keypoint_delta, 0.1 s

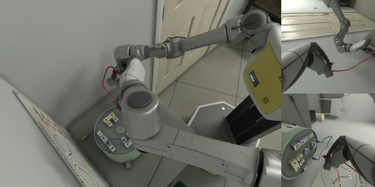R -108 799 323, -57 52 -64, 74 0 -67, 0, tips 18 40 121, 19 60 122, 7 47 73, -11 44 65. L -88 515 325, -71 55 43, -52 0 -86, 0, tips 18 -38 123, 19 -61 124, 7 -48 72, -11 -45 64. Base. Camera 1820, -2 90 45, 100 2 0

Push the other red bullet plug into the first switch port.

R513478494502501500502500500t505535480i508469476m500500498r500501497 L486536500503500504499500496t500497499i501503499m500500500r500500500 B500500500
